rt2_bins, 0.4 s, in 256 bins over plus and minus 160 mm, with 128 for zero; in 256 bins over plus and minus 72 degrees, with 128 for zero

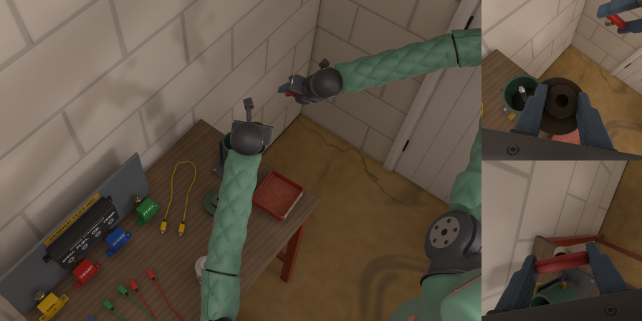R 576 -738 286, 53 -31 -79, -85 -21 -48, 55. L 635 -549 327, 8 -69 -72, -99 -10 -1, 33. Camera 425 311 1584, 15 -50 -85, -95 -30 1

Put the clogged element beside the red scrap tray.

0 128 128 128 128 128 128 150 74 149 81 128 128 122 254
